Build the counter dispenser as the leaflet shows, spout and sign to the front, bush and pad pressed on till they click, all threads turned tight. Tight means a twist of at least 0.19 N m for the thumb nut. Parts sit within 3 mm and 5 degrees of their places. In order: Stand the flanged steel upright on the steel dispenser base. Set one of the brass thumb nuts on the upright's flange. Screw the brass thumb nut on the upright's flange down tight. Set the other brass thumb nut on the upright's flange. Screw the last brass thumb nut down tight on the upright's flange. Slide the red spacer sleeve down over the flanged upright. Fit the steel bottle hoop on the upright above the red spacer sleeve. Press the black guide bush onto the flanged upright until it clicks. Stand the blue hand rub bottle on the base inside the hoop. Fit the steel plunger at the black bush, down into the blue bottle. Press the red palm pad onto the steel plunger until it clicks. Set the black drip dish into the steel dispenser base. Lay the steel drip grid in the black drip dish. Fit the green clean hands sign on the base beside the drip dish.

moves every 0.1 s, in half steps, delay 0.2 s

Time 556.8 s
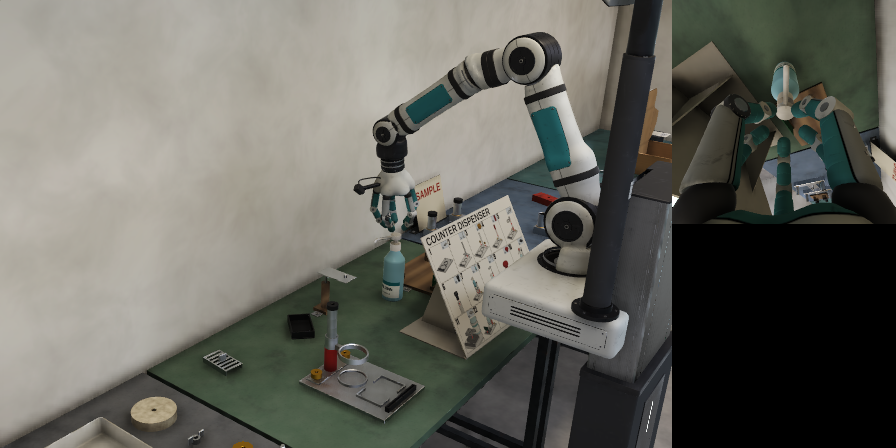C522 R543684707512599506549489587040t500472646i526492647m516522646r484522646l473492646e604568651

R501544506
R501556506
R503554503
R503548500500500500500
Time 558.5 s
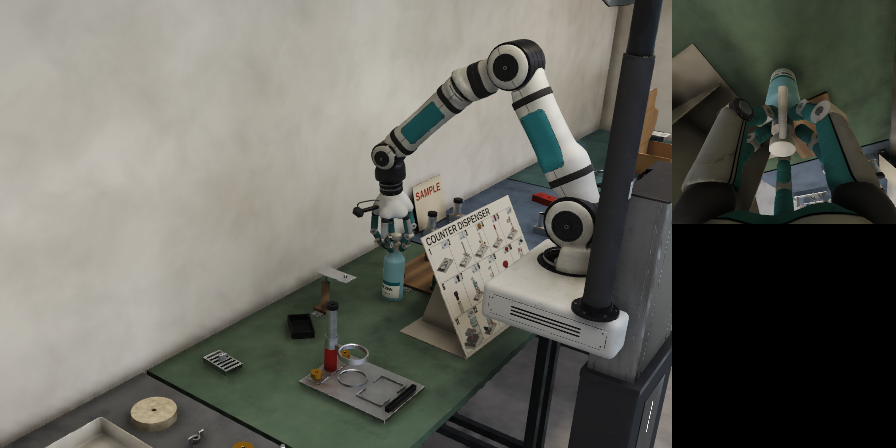C522 R543700708512599506549489587029t500477646i520493647m513518647r487518647l478493646e597572656

Rt500503498i494502497m497496497r504495497l505502497
Rt500510495i485505492m492489492r509487492l514505492
Rt500515492i479507487m488484487r514481487l521507487
Rt500512494i483505490m490487491r511485490l517505491
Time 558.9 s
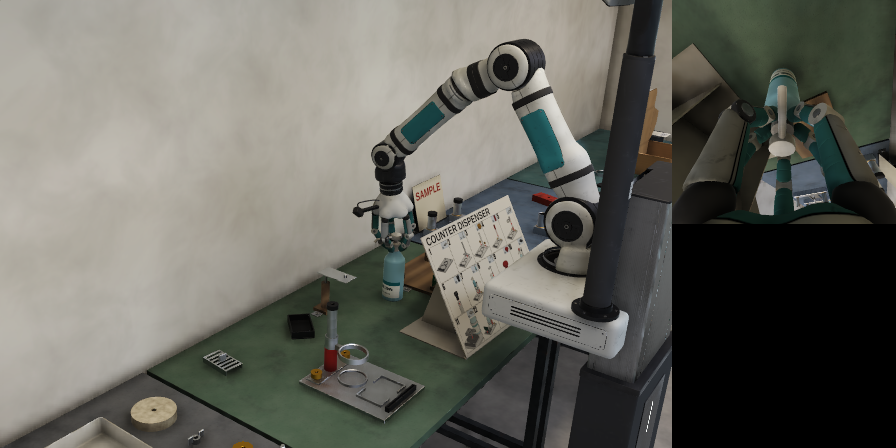C522 R543700708512599506549489587024t500479646i518494647m511515647r488517647l479493647e597572656

Rt500511494
Ri484505491
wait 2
R500486497
R500474490500498500500
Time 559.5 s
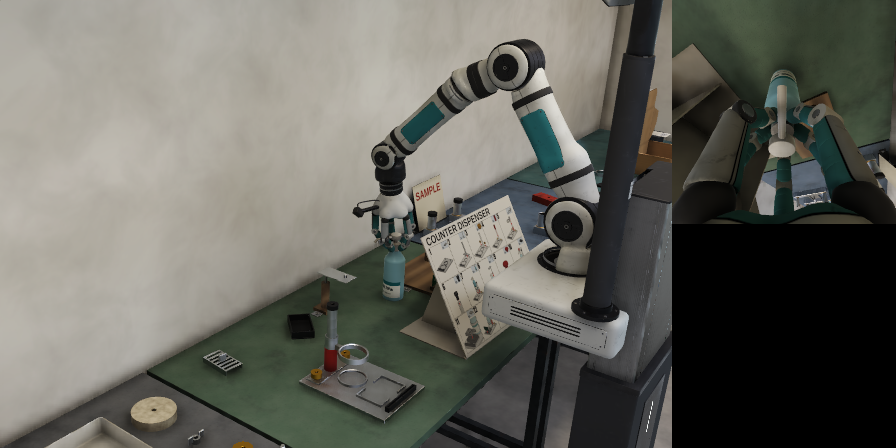C522 R543700708512599506549489587022t500480646i517495646m511514646r489516646l480493646e597572656

R498472468499486502500t500512494i483505490m490487491r510484490l518505490
R495474442497470500500
R488472413496448502500t500514492i481506488m488485489r512483488l520506488
R483470391495432503500t500515492i478506487m487483488r513481487l522507487
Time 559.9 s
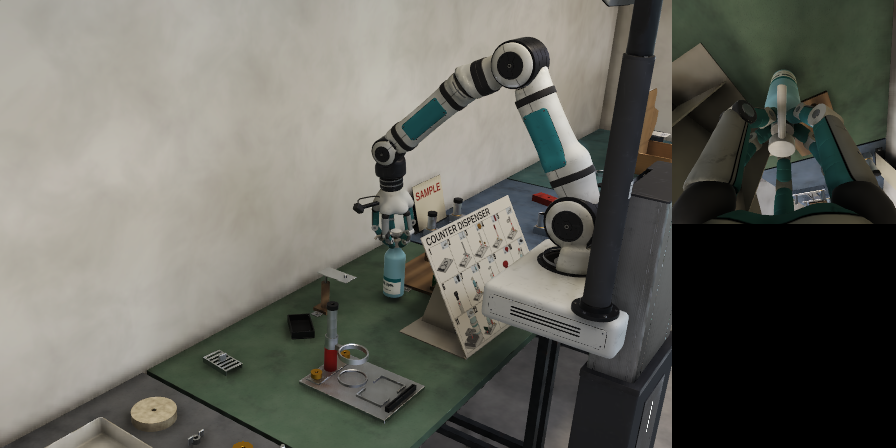C522 R543696705512599506545490589022t500480646i517495646m510514646r488516646l480493646e599570653

R480470378493422505500t500516491i477507486m487483487r514480486l523507486
R477470376495420503500
R476470375495420503500
R473470375496422502500
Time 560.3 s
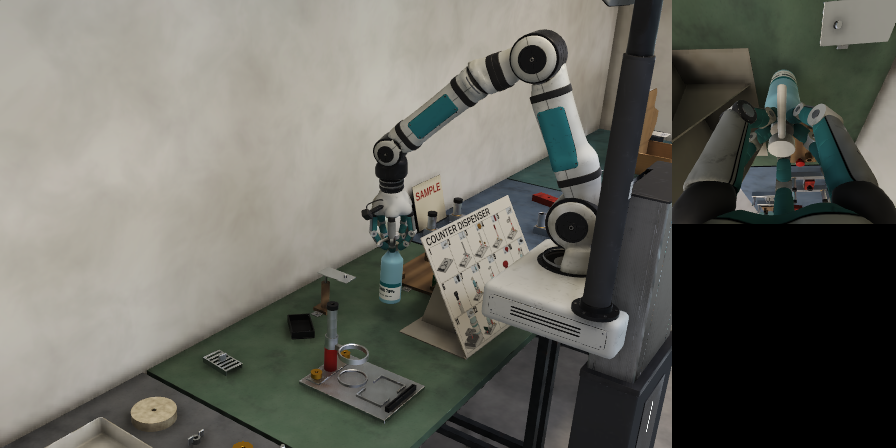C522 R539690683507600507501493600022t500480646i517495646m510514646r488515646l480493646e606565642

R471470374497422503500
R468470374499422504500
R467470375500422503500
R464472376502424501500
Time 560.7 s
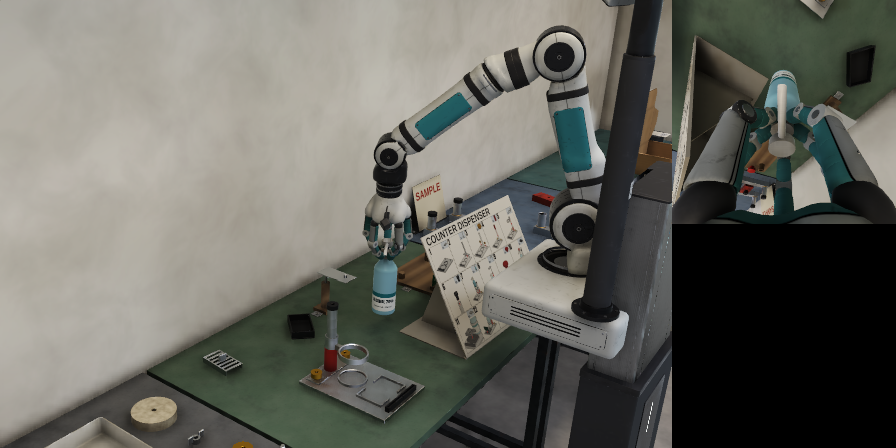C522 R533683656500600508445494583022t500480646i517495646m510514646r488515646l480493646e614562633

R462472376503426503500
R459474379503428503500
R460476385503432503500i478506486r513480486
R461480393503442503500
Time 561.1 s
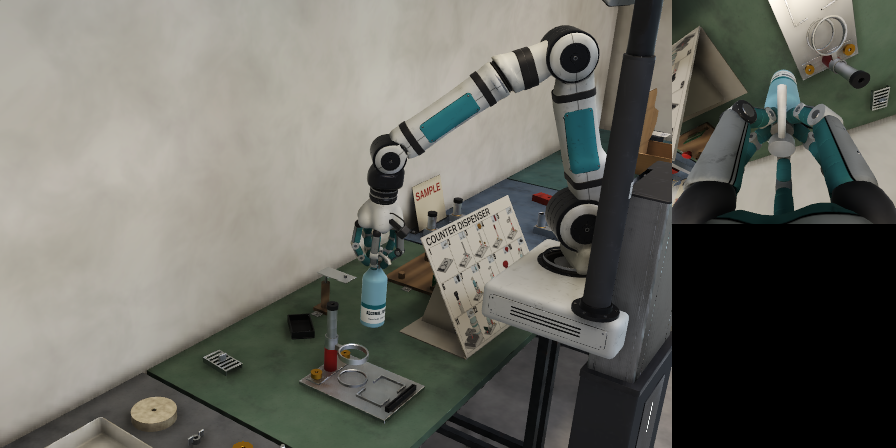C522 R525677629494599509409491541022t500480646i517495646m510514646r488515646l480493646e615561627

R468484415502464501500
R477492440
R487508469
R496520489
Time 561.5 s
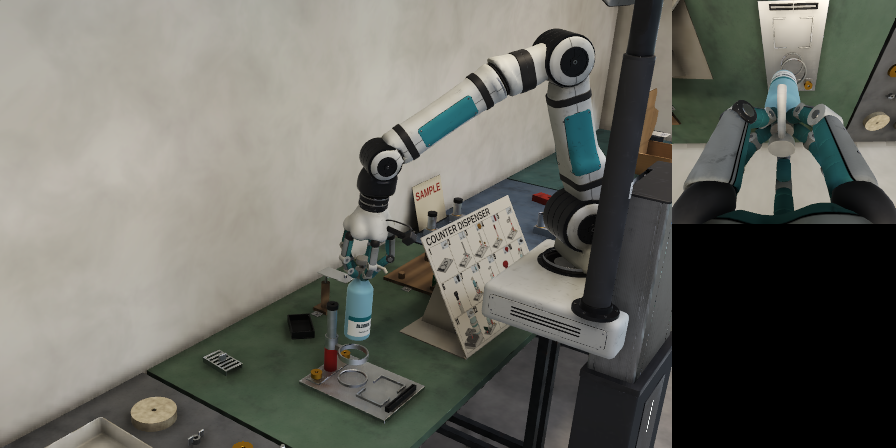C522 R517673607490599508401489501022t500480646i517495646m510514646r488515646l480493646e611563623

R500516500
hold
hold
hold
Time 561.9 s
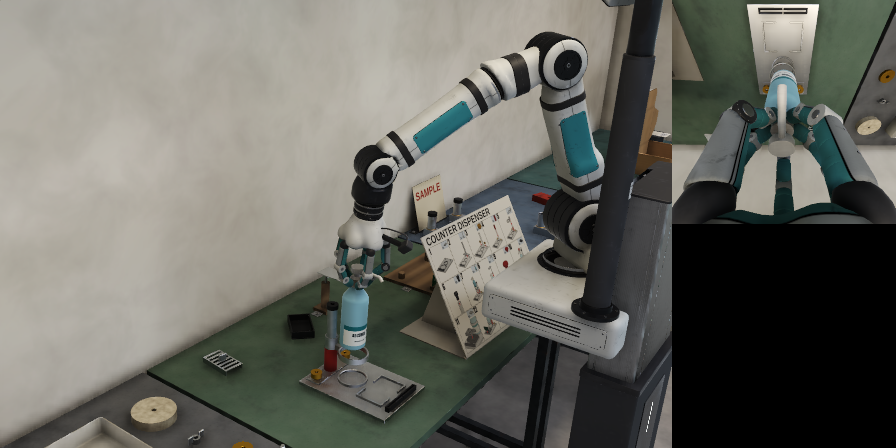C522 R515676602490599508401490501022t500480646i517494646m510514646r488515646l480493646e607564621

R502502501
R502506501i477505486
R502510501500498500500
R502510501501498498500
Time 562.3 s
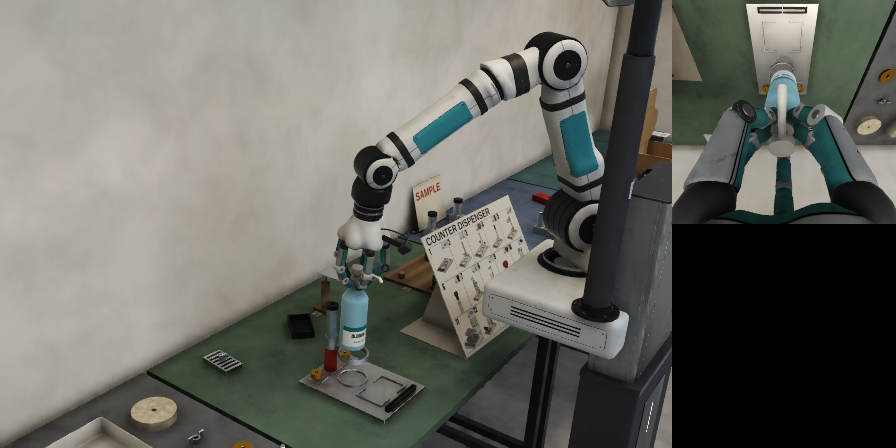C522 R515676602490599508401489501022t500480646i517494646m510514646r488515646l480493646e607564621

R502510501
R502510501498500499500
R503508503
R502508501500500500500
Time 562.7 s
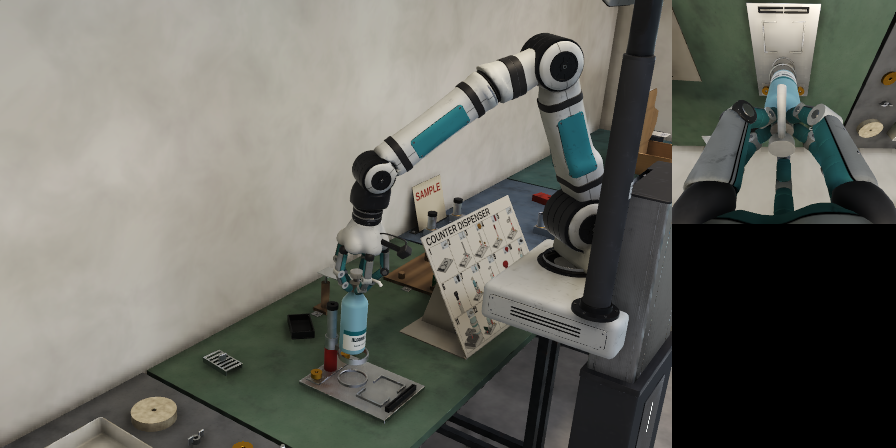C522 R515678602490599508400490500022t500480646i517494646m510514646r488515646l480493646e605564620

R502508501
R502510501
R503510503
hold
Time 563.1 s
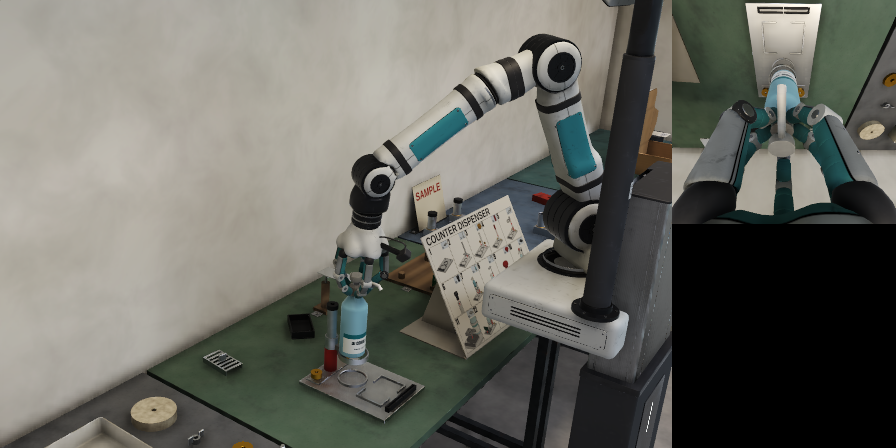C522 R515680603491599508400491500022t500480646i517494646m510514646r488515646l480493646e604565620

Rt499517490m487484488l524507486
hold
hold
hold
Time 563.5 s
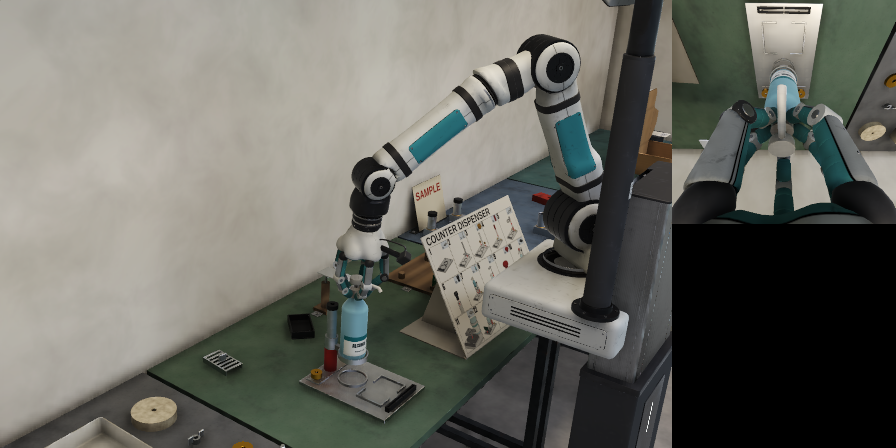C522 R515682603491599508400491500022t500480646i517494646m510514646r488515646l480493646e604565620

hold
R502524501
R502550501
R502560501
R502554501
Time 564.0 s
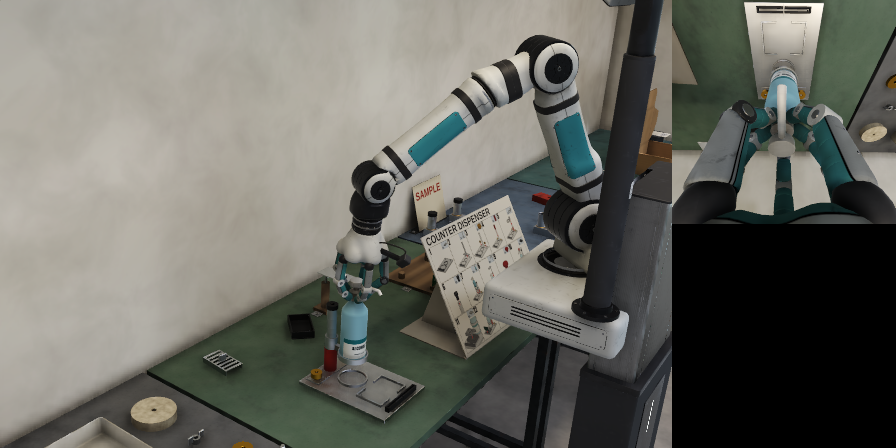C522 R515685603491599508400491500022t500480646i517494646m510514646r488515646l480493646e603565620

R503542500
R503530500
hold
R502504501
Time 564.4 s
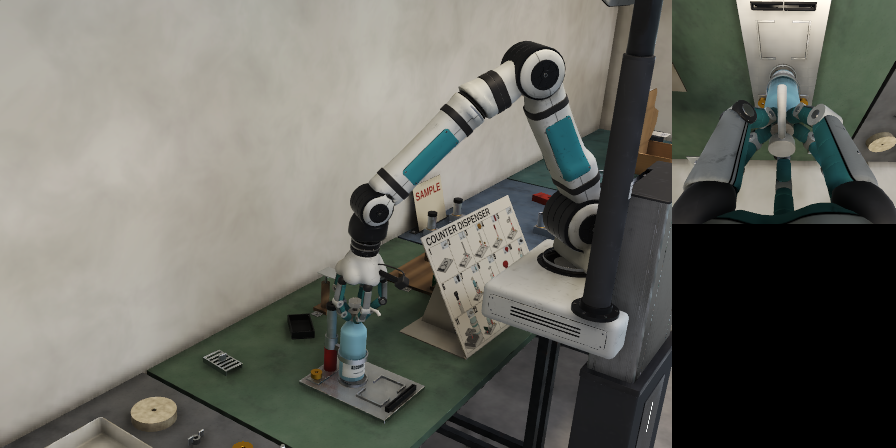C522 R515696602491599508400491500022t500480646i517494646m510514646r488515646l480493646e596568618

R502498501
Rt499517490i478504486m487485488l524507485
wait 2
R502500501t500509496i488502494m493492495r507489494l513504494
Rt500499500i499500500m500499500r500499500l501500500
Ri501500500m500501500r500501500l499500500
